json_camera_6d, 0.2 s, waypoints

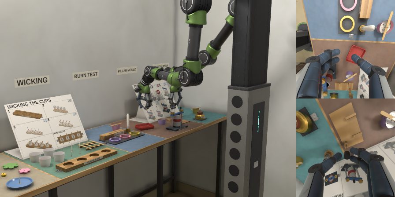R 201 37 2528, 0 98 19, -86 10 -51, 19, tips 0 -18 146, 12 19 146, -12 17 147. L -26 50 2171, 1 98 19, -73 -12 67, 28, tips 0 23 146, 12 -22 146, -12 -23 147. Base. Camera 1426, 0 -98 -19
{"right": {"position": [0.201, 0.037, 2.528], "rotation": [0.518, 0.158, -0.841, -0.855, 0.098, -0.509], "gripper": 0.019, "thumb": [0.000, -0.018, 0.146], "index": [0.012, 0.019, 0.146], "middle": [-0.012, 0.017, 0.147]}, "left": {"position": [-0.026, 0.050, 2.171], "rotation": [-0.680, 0.142, -0.719, -0.733, -0.124, 0.669], "gripper": 0.028, "thumb": [0.000, 0.023, 0.146], "index": [0.012, -0.022, 0.146], "middle": [-0.012, -0.023, 0.147]}, "base": [0.000, 0.000, 0.000]}

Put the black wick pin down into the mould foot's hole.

{"right": {"position": [0.201, 0.037, 2.528], "rotation": [0.518, 0.158, -0.841, -0.855, 0.097, -0.509], "gripper": 0.009, "thumb": [0.000, -0.012, 0.146], "index": [0.012, 0.014, 0.146], "middle": [-0.012, 0.011, 0.147]}, "left": {"position": [-0.026, 0.050, 2.171], "rotation": [-0.680, 0.142, -0.719, -0.733, -0.124, 0.669], "gripper": 0.028, "thumb": [0.000, 0.023, 0.146], "index": [0.012, -0.021, 0.146], "middle": [-0.012, -0.023, 0.146]}, "base": [0.000, 0.000, 0.000]}
